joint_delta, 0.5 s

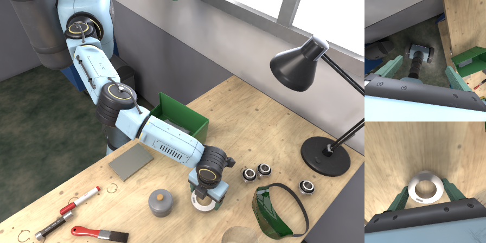R joints 89 74 -115 47 -72 72 -72, 363 -707 19, -1 1 -100, 68 -74 -1, 83. L joints 133 5 -95 79 -47 97 -105, 355 -39 398, 0 0 -100, 0 -100 0, 110. Torso joints 331. Camera 237 -1047 804, 10 65 -76, 99 -15 0

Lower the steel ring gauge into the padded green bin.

R595533526545423590528494 L500501500502500500500500
